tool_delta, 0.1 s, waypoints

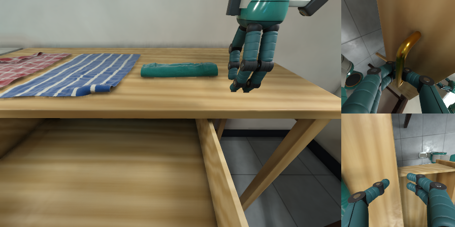R 132 112 258, -1 100 0, -6 0 -100, 36, tips 0 -27 145, 12 26 147, -12 26 147. L -195 301 -26, 50 49 72, 0 -83 56, 0, tips 0 4 144, 12 3 144, -12 0 145. Base. Head 0 38. Camera 973, 0 62 79, 100 0 0

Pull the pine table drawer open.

R500501500501500500501t500500500i500500500m500500500 L493487486502500499501t500473481i500519487m500520487 B500500500 E499497
